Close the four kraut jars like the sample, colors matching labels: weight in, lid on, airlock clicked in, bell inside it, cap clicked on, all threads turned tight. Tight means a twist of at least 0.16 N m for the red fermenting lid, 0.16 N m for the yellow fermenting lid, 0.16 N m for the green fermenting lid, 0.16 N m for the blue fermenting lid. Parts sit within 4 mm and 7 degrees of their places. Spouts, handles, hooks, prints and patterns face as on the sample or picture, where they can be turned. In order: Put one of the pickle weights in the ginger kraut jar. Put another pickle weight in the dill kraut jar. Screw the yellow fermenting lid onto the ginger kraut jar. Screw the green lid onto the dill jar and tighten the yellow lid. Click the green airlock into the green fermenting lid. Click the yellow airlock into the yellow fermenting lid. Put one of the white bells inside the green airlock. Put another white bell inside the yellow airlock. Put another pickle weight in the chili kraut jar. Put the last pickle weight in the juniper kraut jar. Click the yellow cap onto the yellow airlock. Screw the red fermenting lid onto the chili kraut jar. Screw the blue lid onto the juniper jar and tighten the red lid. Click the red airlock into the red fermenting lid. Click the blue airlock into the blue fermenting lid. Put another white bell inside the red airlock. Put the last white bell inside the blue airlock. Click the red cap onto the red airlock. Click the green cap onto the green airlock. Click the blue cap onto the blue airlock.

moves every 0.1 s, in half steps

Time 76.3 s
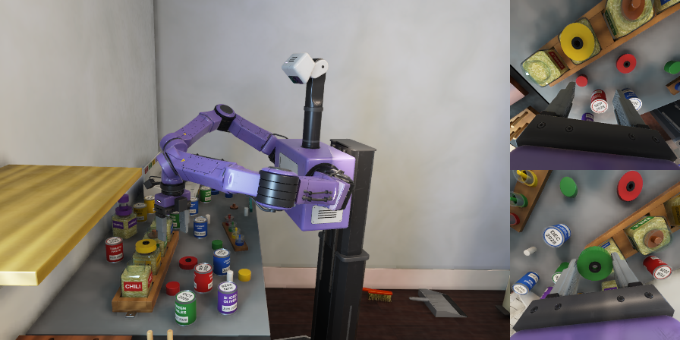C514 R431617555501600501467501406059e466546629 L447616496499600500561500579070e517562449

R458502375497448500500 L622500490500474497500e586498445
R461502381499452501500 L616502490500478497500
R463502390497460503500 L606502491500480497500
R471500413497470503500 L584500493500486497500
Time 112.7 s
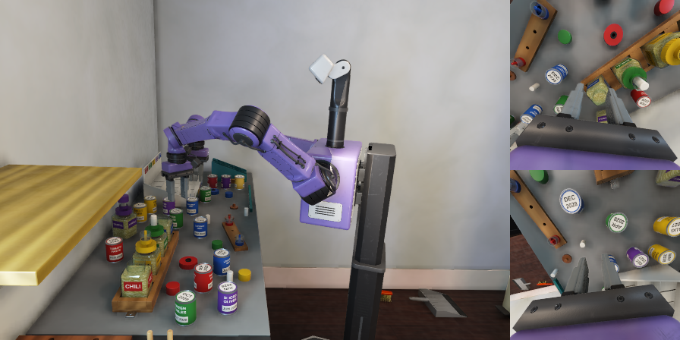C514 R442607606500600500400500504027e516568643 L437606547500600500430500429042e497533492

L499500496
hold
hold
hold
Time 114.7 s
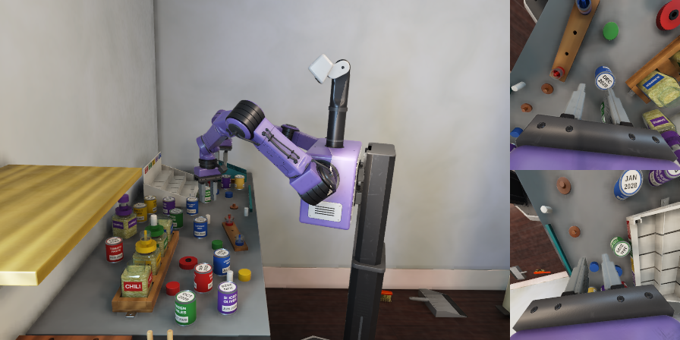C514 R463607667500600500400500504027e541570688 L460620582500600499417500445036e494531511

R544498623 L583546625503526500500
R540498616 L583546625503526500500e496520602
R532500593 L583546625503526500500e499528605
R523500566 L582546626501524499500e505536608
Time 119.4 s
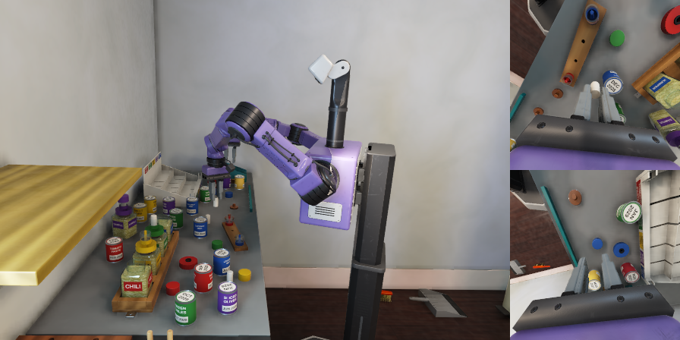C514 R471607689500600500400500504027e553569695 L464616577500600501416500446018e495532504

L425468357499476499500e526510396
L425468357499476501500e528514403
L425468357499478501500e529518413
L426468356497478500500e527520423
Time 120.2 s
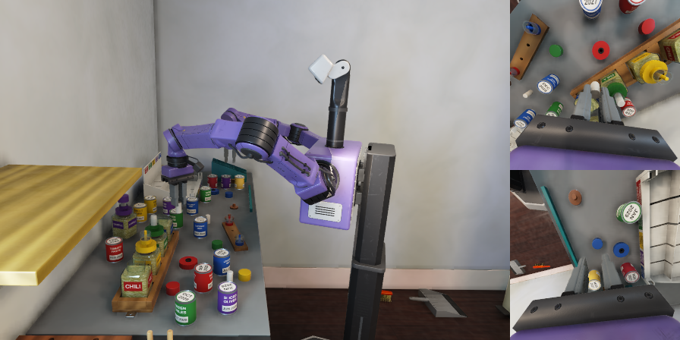C514 R471607689500600500400500504027e553569696 L439605529500600501433501426018e503538476

L425468357499482499500
L430472366497484500500
L438480377499486501500e495520488
L454496406499490501500e492520491
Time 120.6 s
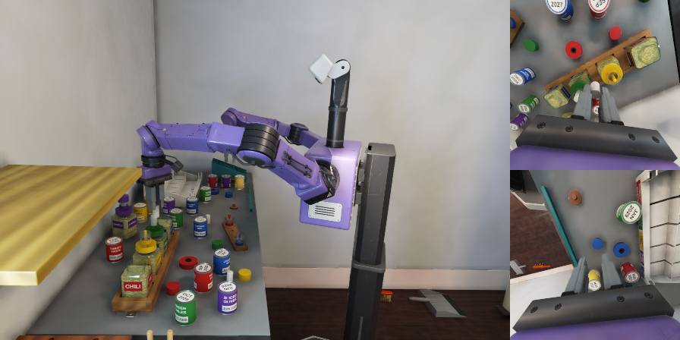C514 R471607689500600500400500504027e553569696 L427600507500600501441501420018e503541472

L468512437499492501500e492518494
L483514467e493512498
hold
hold
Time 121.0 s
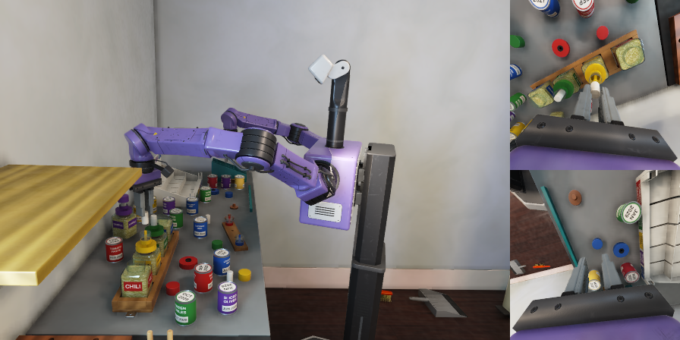C514 R471607689500600500400500504027e553569695 L423602499500600501443500418018e502544471

hold
hold
hold
L501514499
L501528499
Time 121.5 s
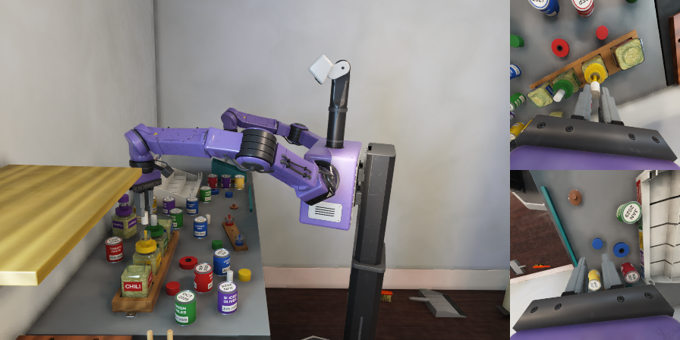C514 R471607689500600500400500504027e553569695 L423602499500600500443500418018e502544471

L501542499
L501546499
L499546499
L500542500
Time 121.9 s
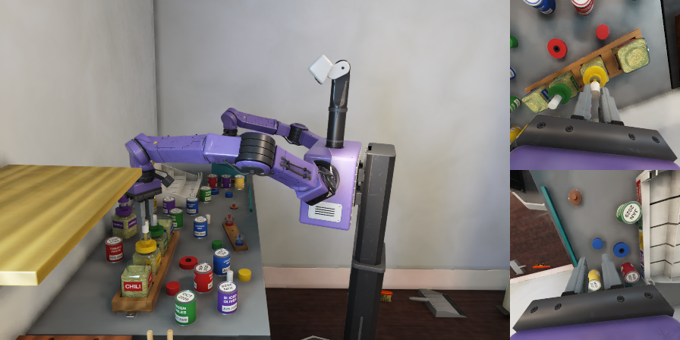C514 R471607689500600500400500504027e553569695 L423609498500600500443500418018e502546470

L500538500
L501532501500500500510
L501522499500500500509
hold
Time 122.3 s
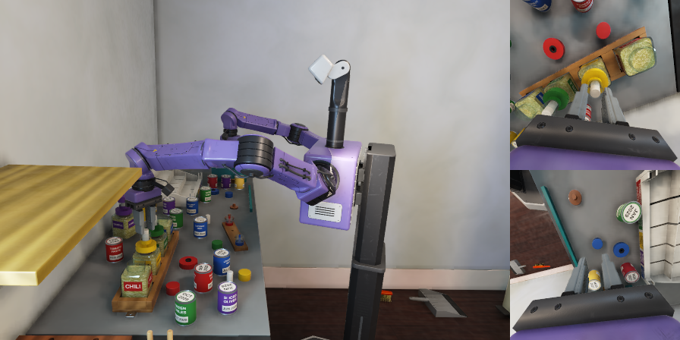C514 R471607689500600500400500504027e553569695 L423615498500600500443500417028e501548470

hold
hold
hold
L500484500
L500466503
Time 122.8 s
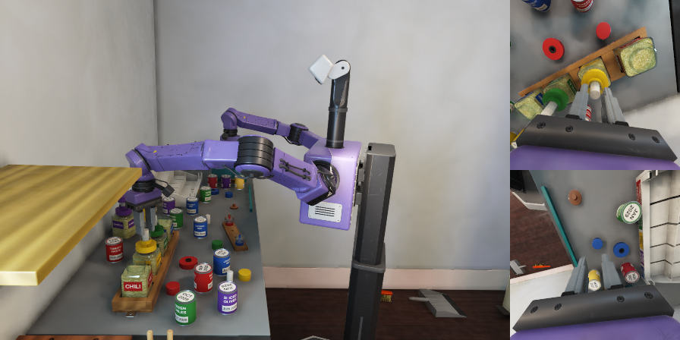C514 R471607689500600500400500504027e553569695 L423615498500600500443500417027e501548470

L504442510e505482506
L510428526e508476509
L526434560e508468514
L542456595499500499504e508464523
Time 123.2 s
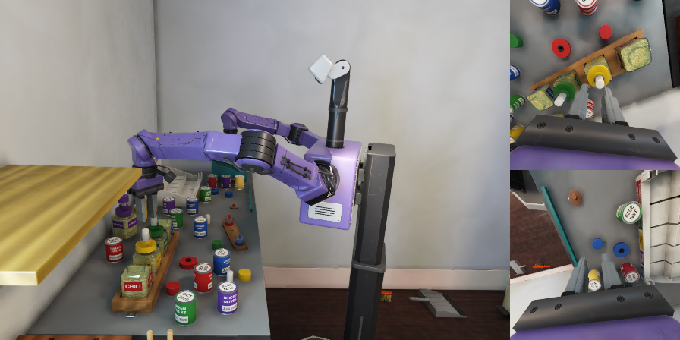C514 R471607688500600500400500504027e553569695 L424605502500600500444500417027e502544471

L555488624e502464528
L560516638e496470534
L561534642
L563546644
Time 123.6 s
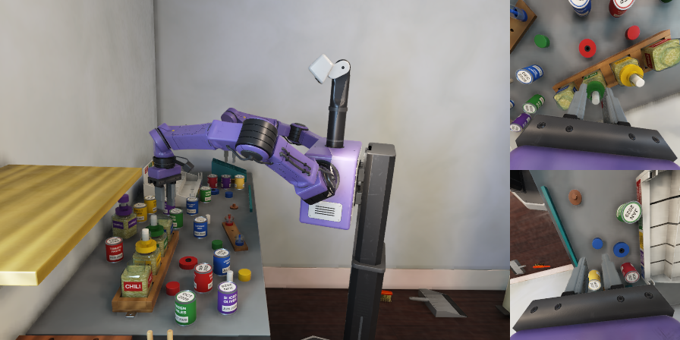C514 R471607689500600500400500504027e553569696 L434605524500600499444500417031e502538477

L563550644e478478561
L564552642e473480568
L563550644e470484577
L563550644e471486587
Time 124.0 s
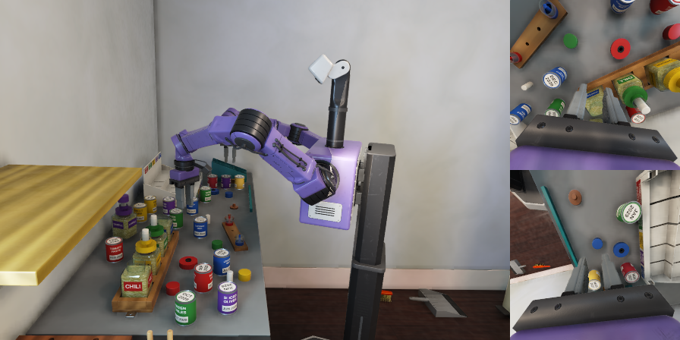C514 R471607689500600500400500504027e553569695 L444613548500600499444499417031e498534489

L564552645e472490597
L564552645e475496605
L564552645e477502611
L564550645e480508617
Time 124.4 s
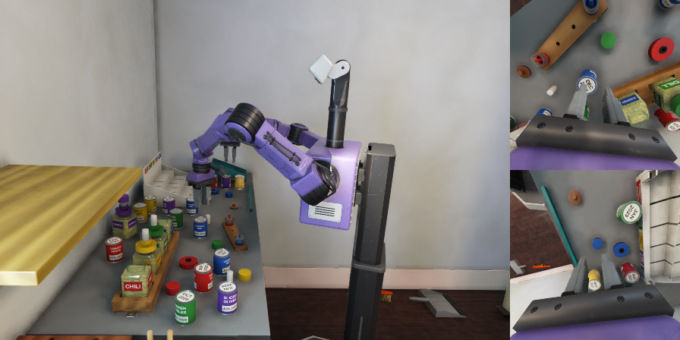C514 R471607689500600500400500504027e553569695 L455622573500600499444499417031e493533507

L564550645e486514620
L563550647e493522624
L561552645e498532627
L561550645e505538626
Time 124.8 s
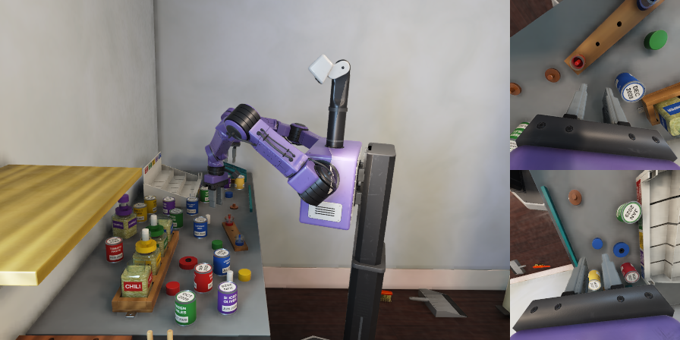C514 R471607689500600500400500504027e553569695 L466630597500600499444499417031e492536528

L559550634e510544616
L554550619e513548602
L538548588
L523542557
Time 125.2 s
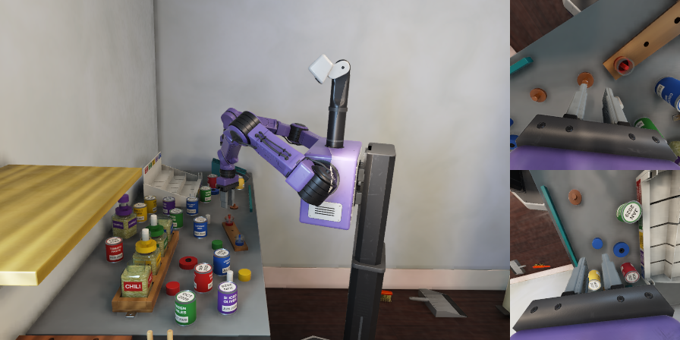C514 R471607689500600500400500504027e553569695 L475639617501600499444499417031e494544546

L510528529
hold
hold
hold
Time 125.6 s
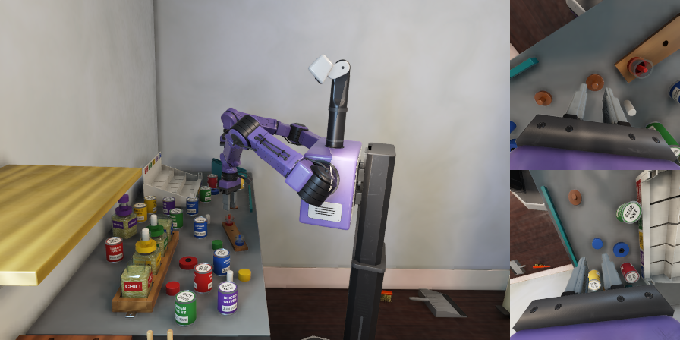C514 R471607689500600500400500504027e553569695 L476642621500600500444500417031e494546550

hold
L500510500
L500522500
L499534499
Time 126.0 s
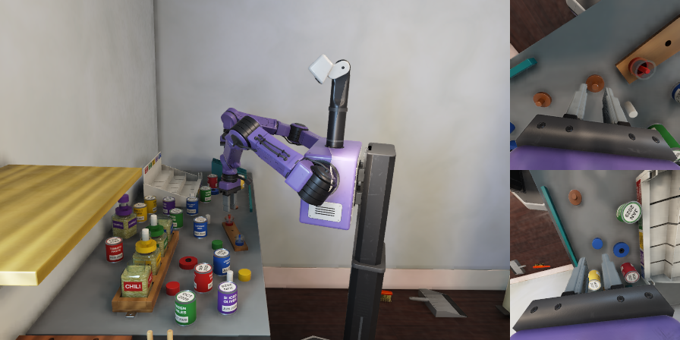C514 R471607689500600500400500504027e553569695 L476644621500600500444500417031e494547550

L499540499
L499538499
L500530500501500501500
hold
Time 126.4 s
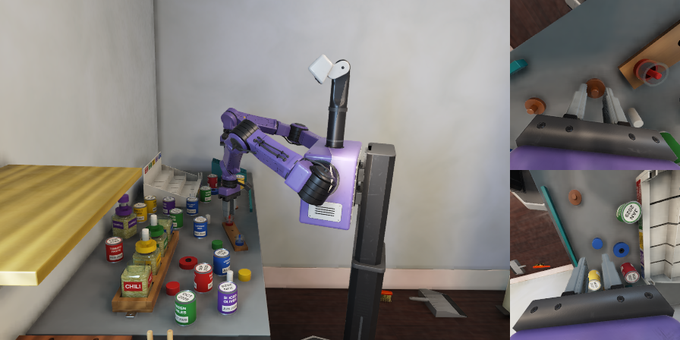C514 R471607689500600500400500504027e553569695 L476651621500600500443500418031e493550552

L501508499
hold
L500500500500500500479
hold
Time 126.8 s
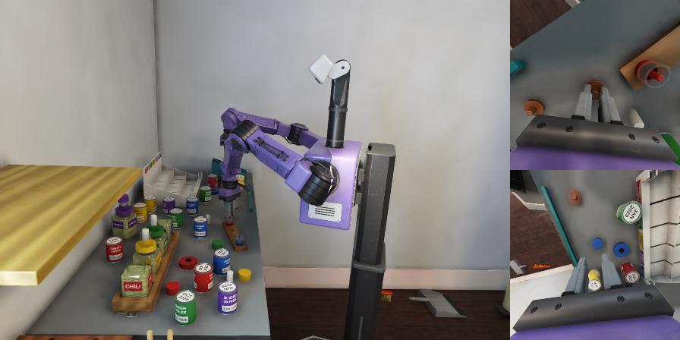C514 R471607689500600500400500504027e553569695 L476651621500600500443500418013e493550552

hold
hold
hold
L501500499500500500497
L501500499500500500506
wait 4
R503508492500500500504 L500484500
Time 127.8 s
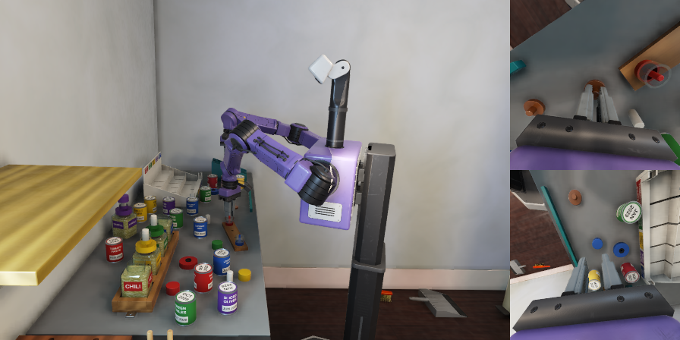C514 R471607689500600500400500504027e553569695 L476651621500600500443500418013e493550552

R506518480500498500500 L499466499
R510536464500496500500 L496438490e501468475
R512550448500492500500 L491416476e502454458
R515564434500490500500 L481398447500498500500e500438432
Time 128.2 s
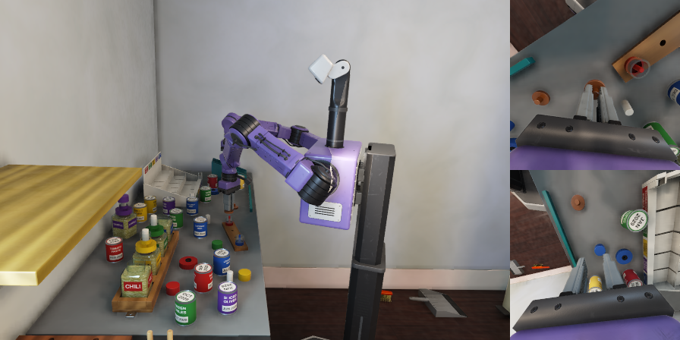C514 R472614682500600500400500501031e554572696 L475640619500600500444500417013e494546548

R517572427500488500500 L472396417e501432409
R518576423500488500500 L464408391e500436391
R520576421500488500500 L458426372499498499500e500448380
R520578421500488500500 L454446360e502460376
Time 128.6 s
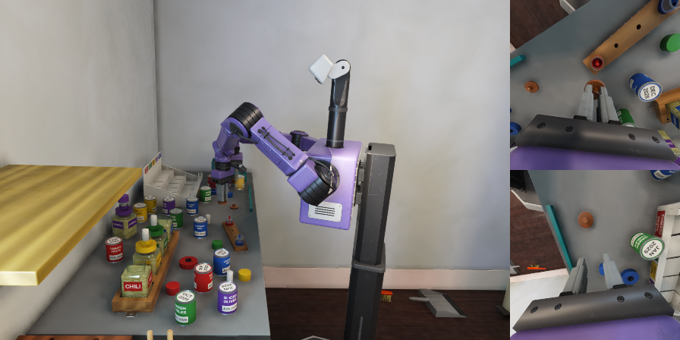C514 R476627670500600501400500494031e554578697 L469625601499600501445500417013e494535531

R518576423500488500500 L452458354499498499500e505472373
R518572428499490501500 L450466352e508482373
R515564437499492501500 L449468351499498499500e515492375
R512550451499494501500 L449470351e520500378
